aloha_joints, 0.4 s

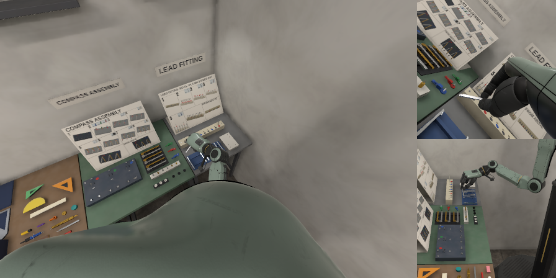R joints -8 -4 107 51 -60 -66, 533 234 914, 34 34 -88, 38 80 46, 0, tips 20 47 148, 22 66 150, 8 54 76, -13 51 68. Torso joints 721. Base. Head 14 56. Camera 99 18 1689, 54 14 -83, 25 -97 0
[-0.140, -0.075, 1.860, 0.893, -1.051, -1.158, 0.00, 0.020, 0.047, 0.148, 0.022, 0.066, 0.150, 0.008, 0.054, 0.076, -0.013, 0.051, 0.068, 0.721, 0.000, 0.000, 0.000, 0.250, 0.980]

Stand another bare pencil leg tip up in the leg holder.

[-0.082, 0.004, 1.724, 1.137, -1.246, -1.760, 0.00, 0.021, 0.056, 0.145, 0.024, 0.056, 0.147, 0.008, 0.054, 0.076, -0.013, 0.052, 0.068, 0.721, 0.000, 0.000, 0.000, 0.250, 0.980]
